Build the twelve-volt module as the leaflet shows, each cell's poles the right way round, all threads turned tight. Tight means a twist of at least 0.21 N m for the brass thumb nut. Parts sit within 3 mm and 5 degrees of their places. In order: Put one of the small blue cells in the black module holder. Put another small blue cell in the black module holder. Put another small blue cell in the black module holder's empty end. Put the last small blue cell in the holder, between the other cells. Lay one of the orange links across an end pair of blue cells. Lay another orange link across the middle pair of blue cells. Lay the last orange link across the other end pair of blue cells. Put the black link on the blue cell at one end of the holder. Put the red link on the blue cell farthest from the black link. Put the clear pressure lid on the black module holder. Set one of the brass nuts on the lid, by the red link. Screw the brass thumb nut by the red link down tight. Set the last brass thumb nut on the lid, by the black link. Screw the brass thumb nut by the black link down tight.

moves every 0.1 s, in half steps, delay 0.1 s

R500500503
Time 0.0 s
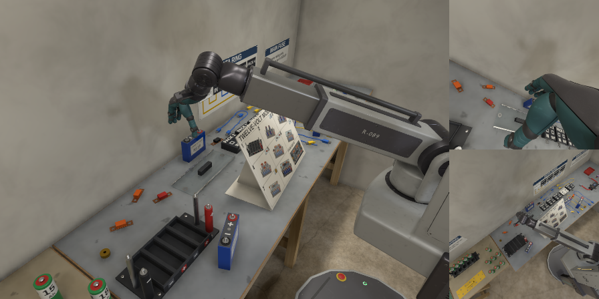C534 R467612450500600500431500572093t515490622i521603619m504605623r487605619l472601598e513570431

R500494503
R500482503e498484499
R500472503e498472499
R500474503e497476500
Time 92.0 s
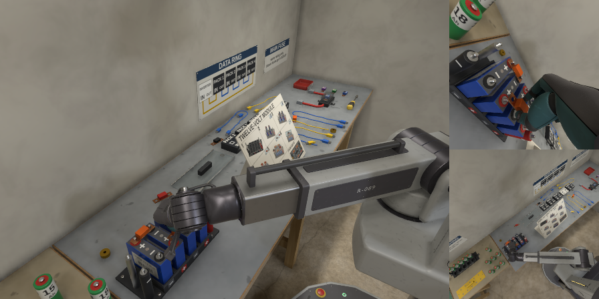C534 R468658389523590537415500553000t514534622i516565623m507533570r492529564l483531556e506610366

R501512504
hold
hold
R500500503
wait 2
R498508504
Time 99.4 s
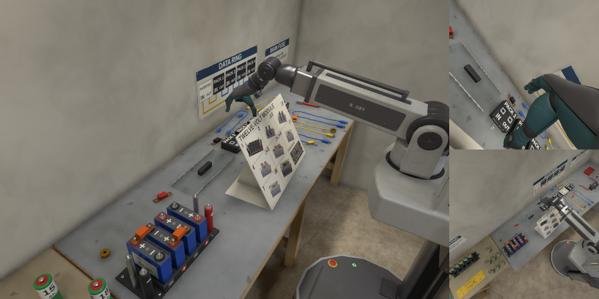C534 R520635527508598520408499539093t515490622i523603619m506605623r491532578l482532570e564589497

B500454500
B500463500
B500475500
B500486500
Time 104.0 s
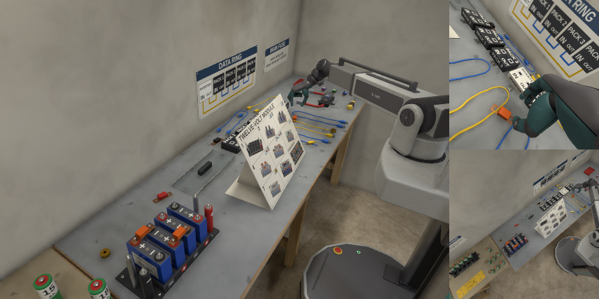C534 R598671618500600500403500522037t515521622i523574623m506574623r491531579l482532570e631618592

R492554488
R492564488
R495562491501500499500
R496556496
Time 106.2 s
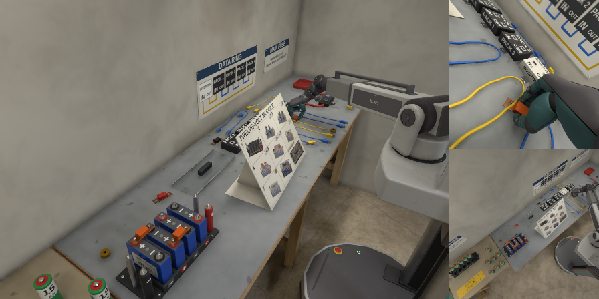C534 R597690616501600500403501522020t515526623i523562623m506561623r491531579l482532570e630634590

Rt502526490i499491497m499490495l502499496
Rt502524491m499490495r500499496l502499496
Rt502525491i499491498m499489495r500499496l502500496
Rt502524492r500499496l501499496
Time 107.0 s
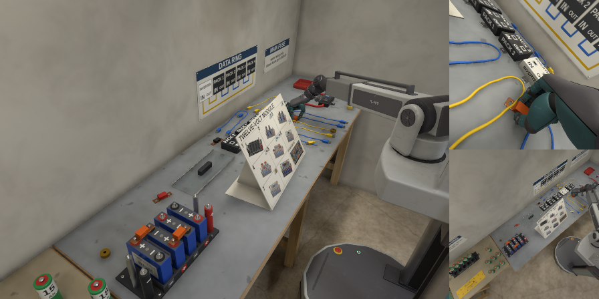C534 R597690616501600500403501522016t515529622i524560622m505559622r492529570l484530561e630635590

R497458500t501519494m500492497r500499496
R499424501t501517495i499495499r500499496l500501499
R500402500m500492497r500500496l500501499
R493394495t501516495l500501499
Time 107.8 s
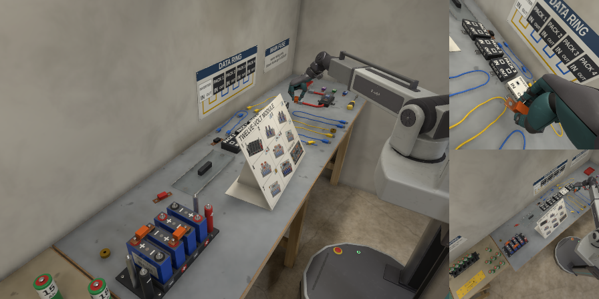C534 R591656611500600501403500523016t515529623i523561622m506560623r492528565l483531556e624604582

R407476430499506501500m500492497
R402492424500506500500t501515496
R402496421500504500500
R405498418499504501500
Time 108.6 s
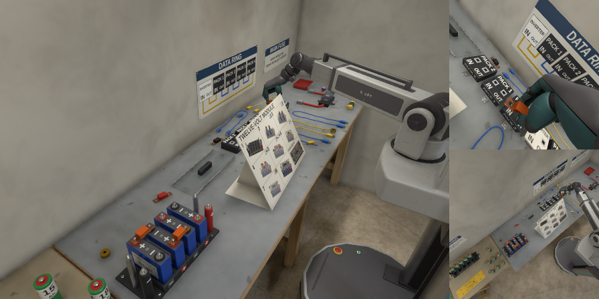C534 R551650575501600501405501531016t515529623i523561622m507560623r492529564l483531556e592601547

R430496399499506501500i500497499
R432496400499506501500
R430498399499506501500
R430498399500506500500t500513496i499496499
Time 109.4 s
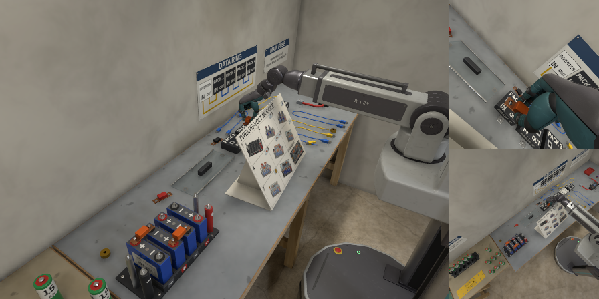C534 R519649526501600500409501541016t515529623i523561623m507560623r492529564l483531556e567600507

R430498401499506501500t501515495
R430498401499506501500i499495499
R432496403499506501500m499492496
R429496403499506501500
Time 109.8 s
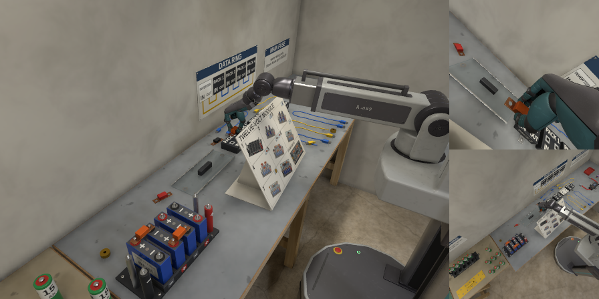C534 R505649506500600500411500545016t515529623i523561622m507560623r492529564l483531556e553600488

R427498401499506501500
R429498403500504500500i500495499m499491496
R427498404500504500500t501516495
R430496401499504501500t501517495i500494499
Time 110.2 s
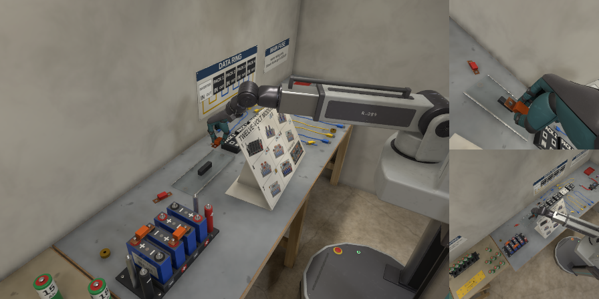C534 R489648483501600501413500549016t515529623i523561622m506560623r492529564l483531556e537599469

R437496398499504501500
R443496395499504501500
R446498392499504501500
R448498391499504501500t501515495i499495499
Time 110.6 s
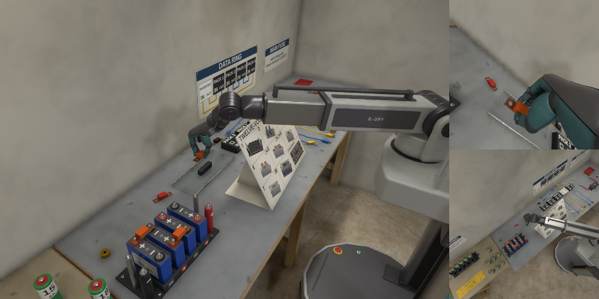C534 R475648460500600500415500552016t515529623i524560622m506560623r492529564l483531556e524599448

R451498391500504500500i499496499
R454498388500504500500t500514496m500492497
R455498390499504501500
R455502393499504501500
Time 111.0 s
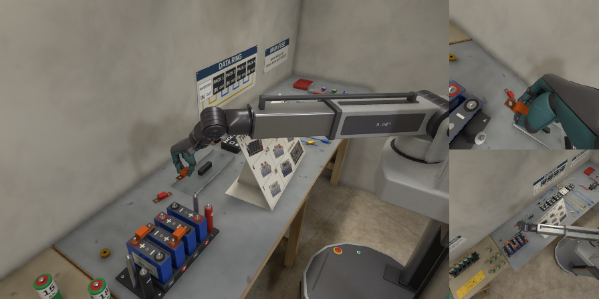C534 R465648434500600500417500555016t515529623i523561622m506560623r492529564l483531556e513598425

R456510400499504501500
R466524420
R481542458
R494542484
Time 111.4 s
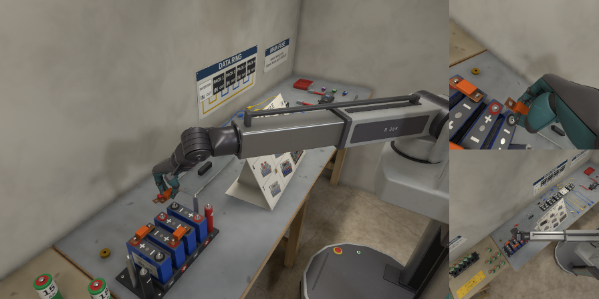C534 R456652414500600500418500557016t515529623i523561622m506560623r492529564l483531556e505603409

R499522499t501513496
hold
hold
hold
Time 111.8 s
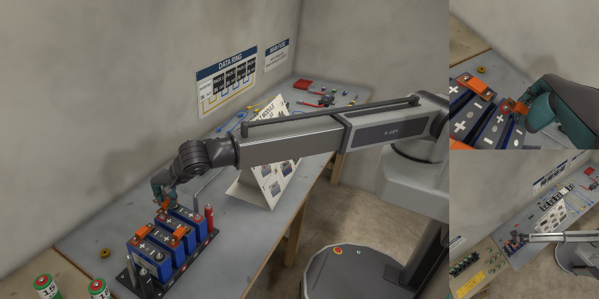C534 R456656413500600500418500557016t515529623i523561622m506560623r492529564l483531556e505606409

hold
R500500503
hold
R501500504
hold
R501498504
hold
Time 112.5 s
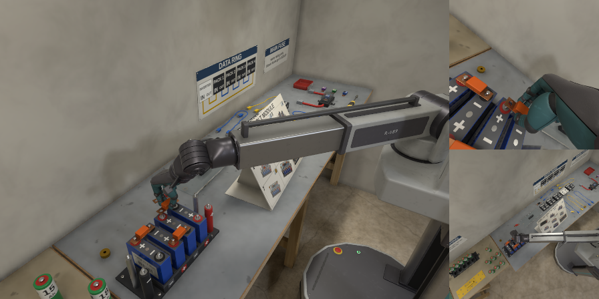C534 R456656413500600500418500557016t515529623i523561622m506560623r492529564l483531556e505606409

hold
R500506506500496500500
R500514508500492500500
R498512507500492500500
hold
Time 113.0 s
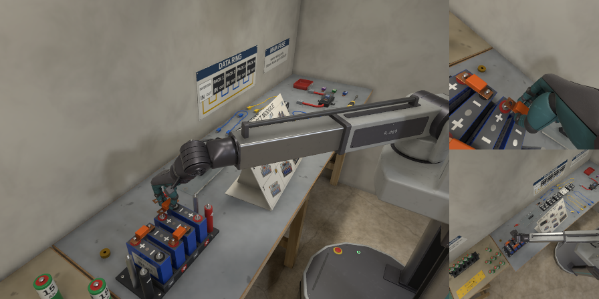C534 R456658414500600500416500554016t515529623i523561622m506560623r492529564l483531556e505608411

hold
hold
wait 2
R501506501
R501514499
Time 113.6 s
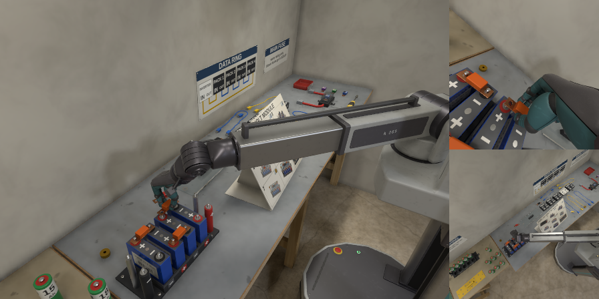C534 R456659414499600500415500553016t515529623i523561622m506560623r492529564l483531556e505609411

R500516500
R500516503
R500510503
R500504503
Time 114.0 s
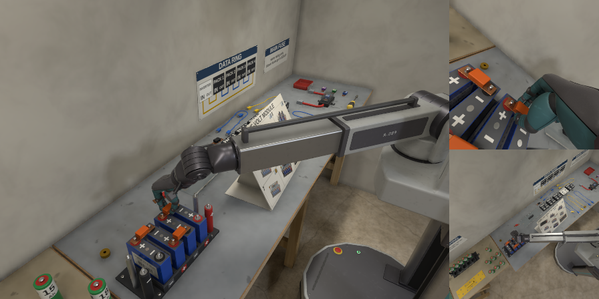C534 R456662414499600500415499553016t515529623i523561622m506560623r492529564l483531556e505611411

hold
Rt501514496m500491496
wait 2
R501502501t500507498i500498499m499496498
R503500500t499500500i500501500m499500500r500500499
Rt500499500m499501500r500500501
R503500500t500499500r499500500
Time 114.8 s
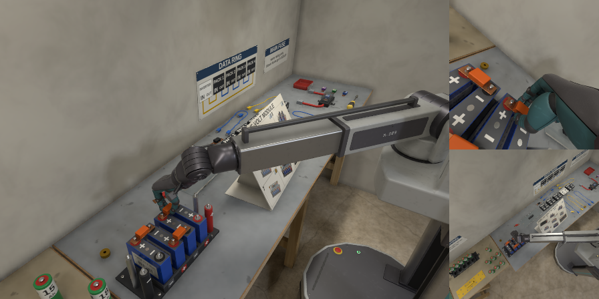C534 R456662414500600500415500553019t515528623i524562623m506561623r492529564l483531556e506611411

Rt500499500i500501500m500501500r500500499
R503500500t500498500r500500499
Rt500495500i500505500m500504499r501500500
R501500501i500508500m500509499r500500505l499501504
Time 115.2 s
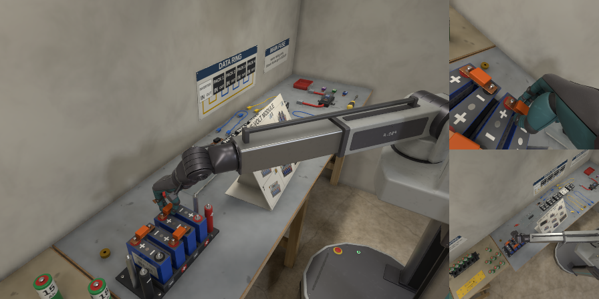C534 R457662413499600500415499553022t515527623i524564623m506563624r492529564l483531556e506611410

Rt500498499i500508499m500509498r499501510l500500505
Rt500501499i500504500m500505500l500500507
R500496503i500500499r499502508l500500510
R500476503i500498501m500499501l500501509
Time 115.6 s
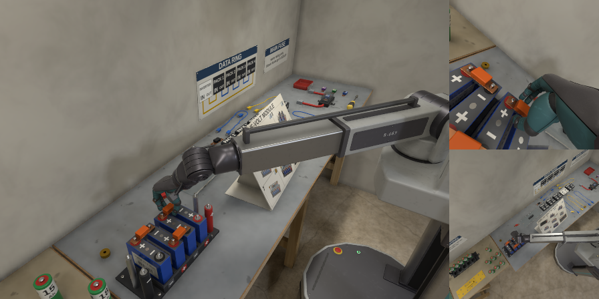C534 R457662413500600500415500553032t515524622i524571623m506572623r492530574l483531564e506611410

R498456507i500499500r500501503
R490444525494500503500m500499500
R479444548486502505500
R469466571478504509500
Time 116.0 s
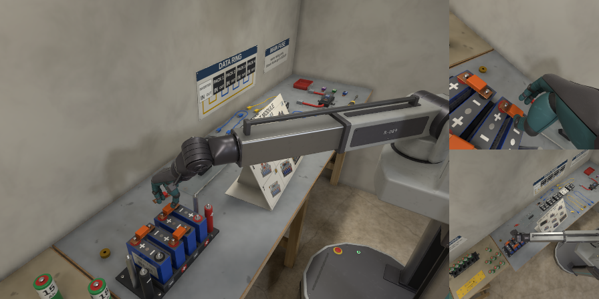C534 R455653416498600497415500553031t515525622i524570623m506571623r492531578l482532569e505602417

R461492589475506511500
R460508593475506511500
R460512587475506511500
R468510569480504510500
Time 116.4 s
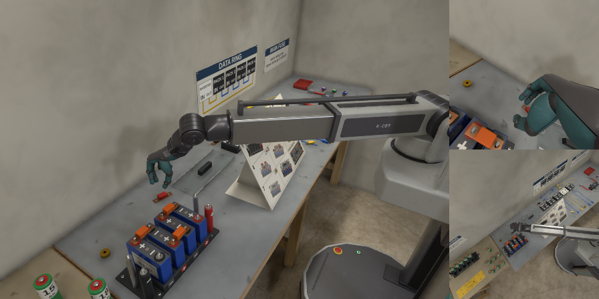C534 R447651434490597479417504556031t515525622i524570623m506570623r492531578l482532570e501603439

R479506551485502508500
R490502528
R497500511499502501500
hold
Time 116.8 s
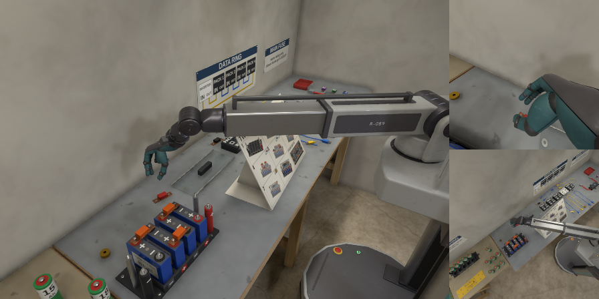C534 R442652443486594470418506557031t515525622i524570623m506570623r492531578l482532570e499605447

hold
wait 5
Rt500499500i500502500m500499500
Rt500492502i499510501m499492497
Rt499480502i496522499m499481488
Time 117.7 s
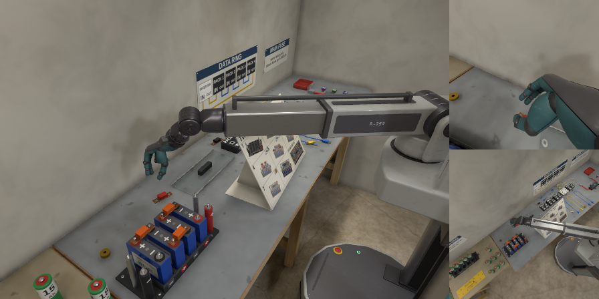C534 R442652443485594470419505558031t515524622i524571623m506570623r492531578l482532570e499605447

Rt500473501i495528497m499472475
Rt500474499i495523495m500475470
Rt500482498i495514496m501485477
Rm501494487
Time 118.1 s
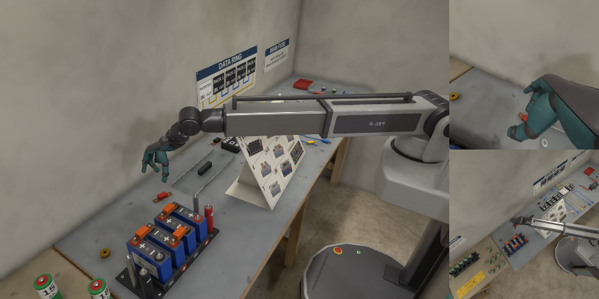C534 R442652443485594470419505558059t515496623i518600620m505540596r492531578l482532570e499605447

Rm501498494
hold
B500498500
B500491500
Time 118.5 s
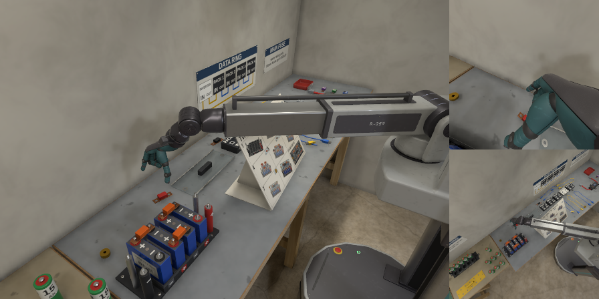C534 R442652443485594470419505558065t515490622i516604618m506537587r492531578l482532570e499605448

B500481500
R503496506 B500472500
B500463500
B500455499
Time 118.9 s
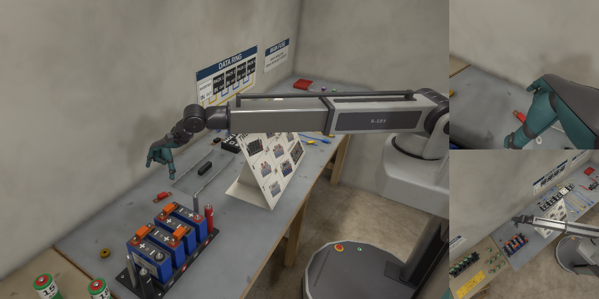C534 R448652451485594471419505558065t515490622i516604618m506537587r492531578l482532570e506604458

B500449499
B500443500
B501438500
B501435499
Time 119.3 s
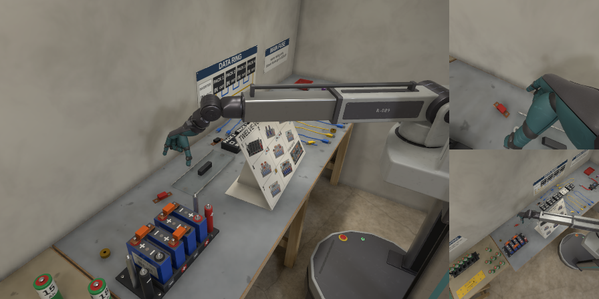C534 R461652471485594471419505558065t515490622i516604618m506537587r492531578l482532570e520605479

B500434499
B500432500
B500434500
B500437500
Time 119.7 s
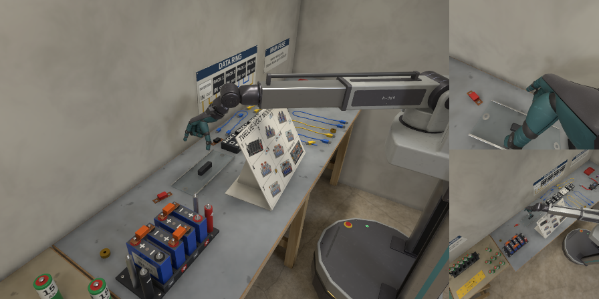C534 R477652496485594470419505558065t515490622i516604618m506537587r492531578l482532570e536605504

B500442500
B500445500
B500452499
B500460499
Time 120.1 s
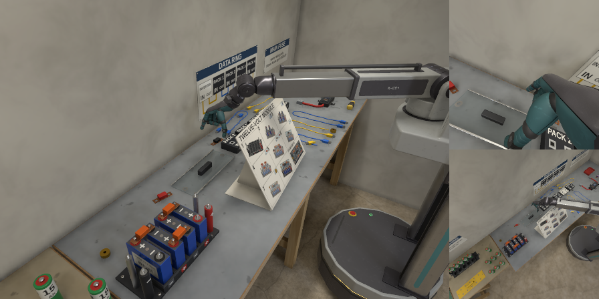C534 R492652520485594470419505558065t515490622i516604618m506537587r492531578l482532570e549605524

B500468500
B500478500
B500488500
hold
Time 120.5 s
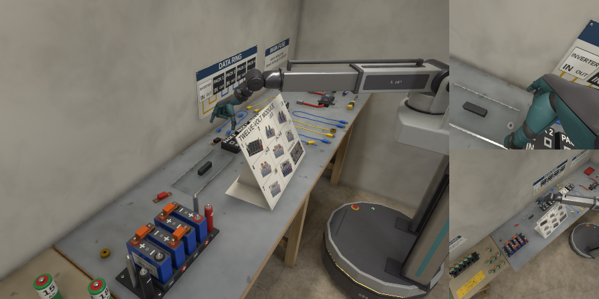C534 R498652528485594470419505558065t515490622i516604618m506537587r492531578l482532570e555605532

hold
hold
hold
hold
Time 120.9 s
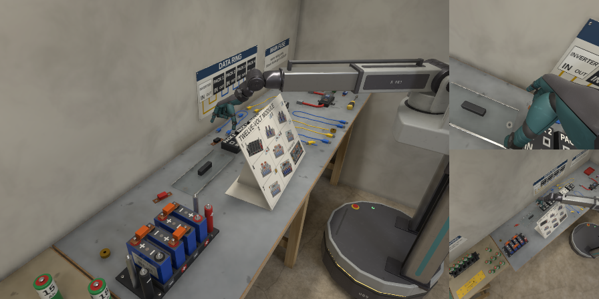C534 R498652528485594471419505558065t515490622i516604618m506537587r492531578l482532570e555605532

R497500524493502504500t500503500i500497501
R493500549485504508500t501506500i500494502
R492502577477504513500t500509500i499492503
R490506596469506517500t500511500i499490503
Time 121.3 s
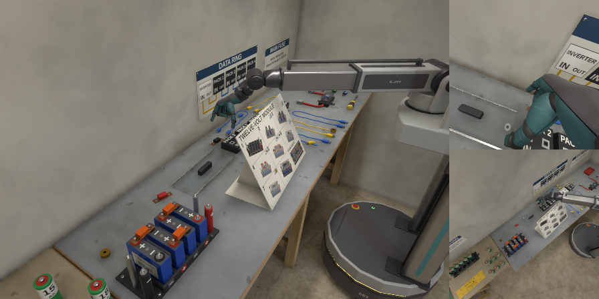C534 R497652535481591464420506559059t515494622i516600620m506537587r492531578l482532570e556607544

R490522599468506515500t500511500i500490502
R490542584474504513500t500511500i500489502
R493564555484504509500t500510500i500489501
R497576527493502504500t500509500i500491501
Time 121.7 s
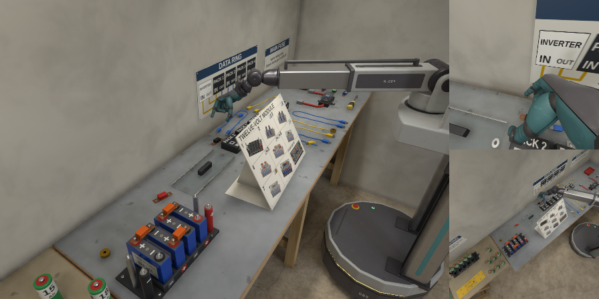C534 R494659553470579447421511560040t515507622i515587622m506537587r492531578l482532570e558619564

R498570518i500492500
R496552522t500505500i500494500
R498528518t500505500
Rt500506500i500497500
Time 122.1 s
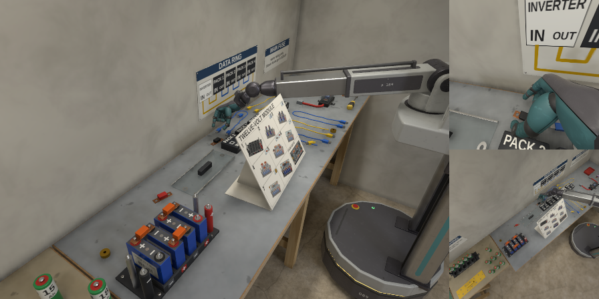C534 R493672558469578445421511560027t515515622i515578623m506537587r492531578l482532570e557629568

Rt500500499i500493500m500499499
Rt500496500i500499500m500499500
Rt500499500
Rt500502500i500502500
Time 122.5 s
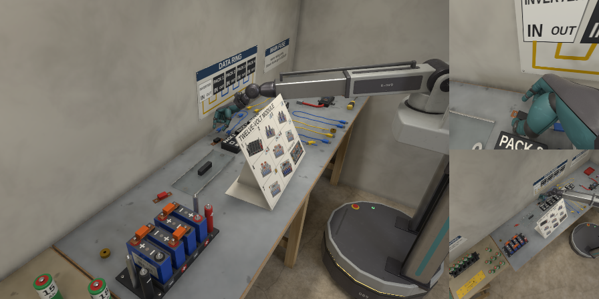C534 R493673558469578445421511560024t515516622i515573623m506536587r492531578l482532570e557629568

Rt500502500i500498500
R500500503t501510498i501489499m500499497r500500498l500500499
Rt500501500i500501500m500501500r499500500l500500501
Rt500501500m500501500
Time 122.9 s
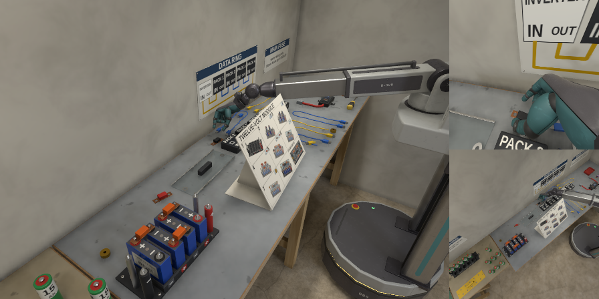C534 R493673558469578445421511560016t516521621i516569623m507535586r492531578l482532569e557629568

R497512500
R490534498500498500500
R486550499500496500500r501500499
R490556501
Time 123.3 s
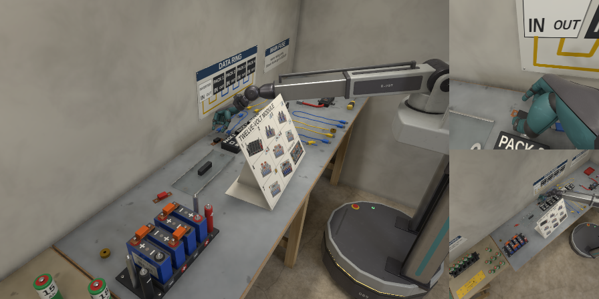C534 R492678557470578445420511560021t515520622i515575623m507537587r491531579l482532570e555635568

R496552501
R499548501
R501534501
R501516501
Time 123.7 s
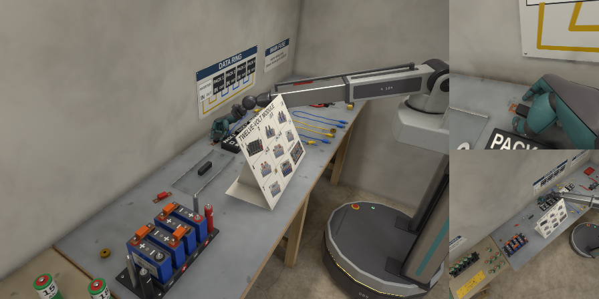C534 R490689557470578445420511559021t515520622i515575623m507537587r492531578l482532570e554644568

hold
Ri499500500
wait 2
Rt500503500i499498500
Rt499507500i499494500
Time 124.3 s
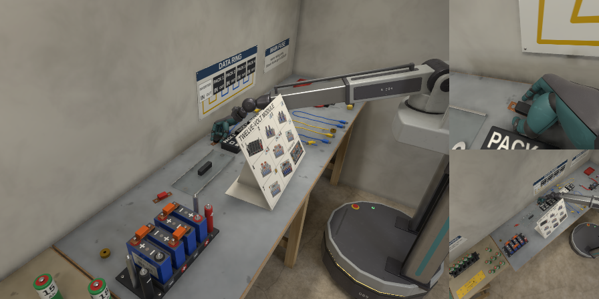C534 R491690557469578445420510559019t515521622i516575623m507537587r492531578l482532570e554644568

Rt500510500i500491499
Rt500511500i500488499
Rt500509500i500491499
Rt500503500i500493499
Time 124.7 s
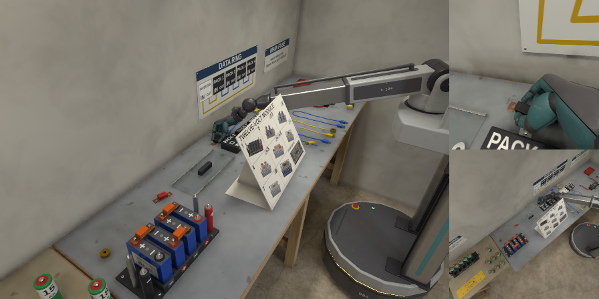C534 R490690557470578445420510559005t515531622i516567623m507537587r492531578l482532570e554645568

Rt500497500i500497500
R501502501t500503499
Rt501512496i501489498m500498497r500499496l501500498
Rt502520492i502482495m500498496l501499496
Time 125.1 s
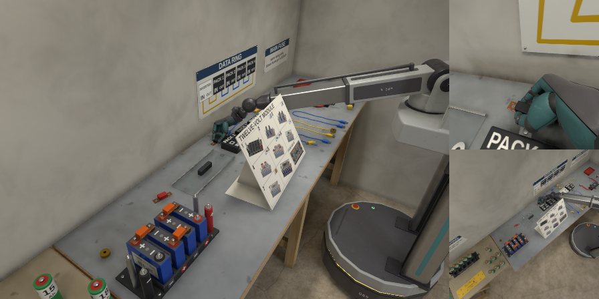C534 R490690557470578445420511559003t515532622i516566623m507536586r492531578l482532570e554645568

Rt502519492i503480494m500498496r500499496l502499496
Rt502519493i503479494m500498496r500499496l502499496
Rm500498496r500499496l502500496
Rm500499496r500499496l501499496
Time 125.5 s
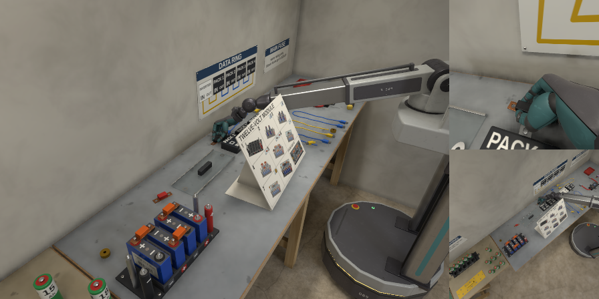C534 R490690557470578445420511559000t515535621i516565623m507534581r492530573l484531564e554645568

Rm500499496r500499496l501499496
R501488501m500499496r500499496l500500497
R501462501m500499496r500499496
R501432501t501515494i503482495m500499496r500499496l500500498
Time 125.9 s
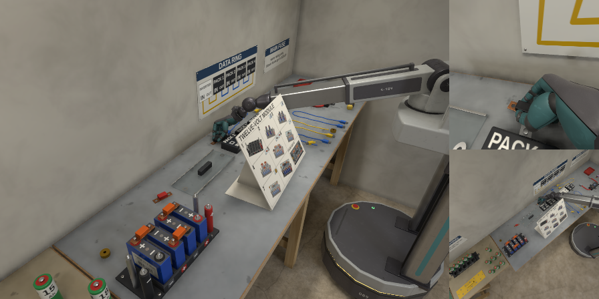C534 R491687557470578445420511559000t515535621i515565623m507533576r492529569l484530560e554641568

R501410501t500508497i502488497m500499496r500499496l500500498
R501400499t500511496i502486497m500499496r500500496
R505398493500498500500t501513495i502484496m500500497l500501499
R512402478t502516494i502482496m500500497
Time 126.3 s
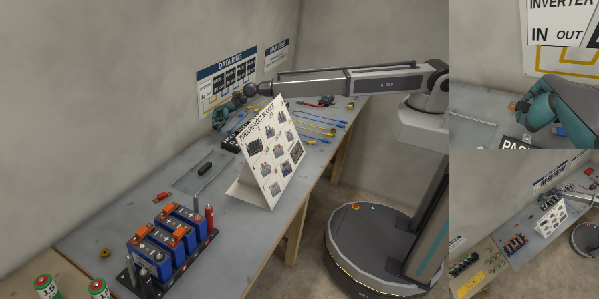C534 R491666556470578445420511559000t514534621i515565623m507532572r492528566l483530557e555623567

R520410457500498500500t503518493i503480495m500501498r499500497
R528426439500496500500t503519493i503479494
R538444423t503520492
R542460413499494501500i503481494r500501498
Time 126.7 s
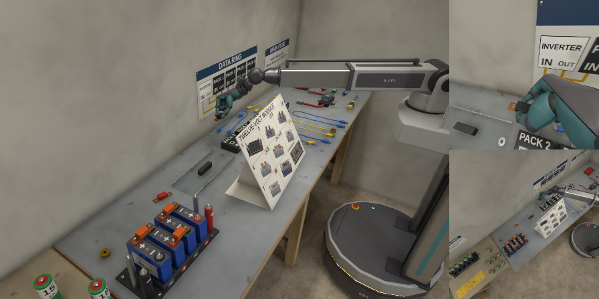C534 R497649543471578445419511557000t515533621i515564622m507533570r492528564l483531556e561609556

R543470407
R538478417499494499500
R531484436
R520488460
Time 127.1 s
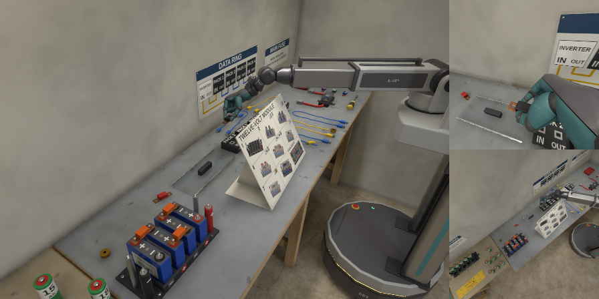C534 R506644525474578444417511554000t515534621i515564622m507533570r492529564l483531556e569604542

R509494481499498501500t503516494i503483496
Rt502510497i502490498l501500500
Rt501508498i501492499
hold
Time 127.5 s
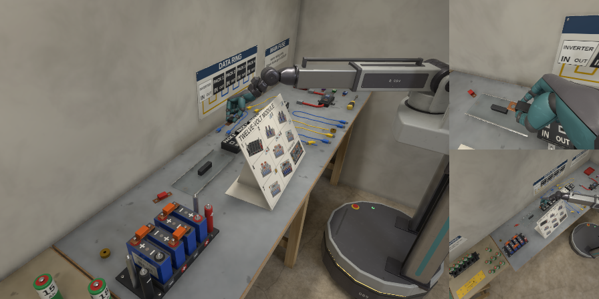C534 R507644522474578443416511554001t515533622i516565623m507533570r492529564l483531556e570604540

R500498503
hold
hold
hold
B500501500
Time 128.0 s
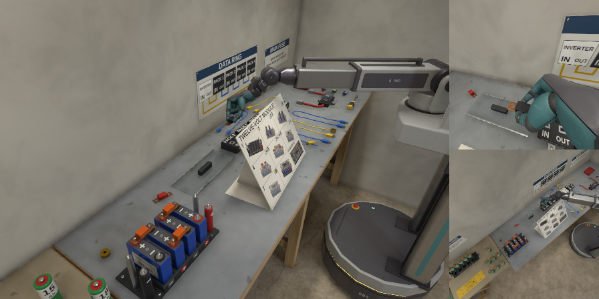C534 R507643522474578443416511554001t515533622i515564623m507533570r492529564l483531556e570604540

B500505500
B499510500
B499516500
B499521500
